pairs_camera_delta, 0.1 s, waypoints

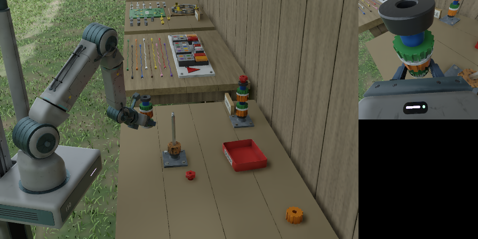R -140 10 1899, 45 17 88, 85 23 -48, 56. Base. Camera 1006, -3 -89 -46

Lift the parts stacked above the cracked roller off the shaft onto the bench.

position x=+2 y=+60 z=+30 rotation rx=+0.0 ry=+2.5 rz=+1.4 grip=-10 | base forward=+0 left=+0 turn_left=-0.1
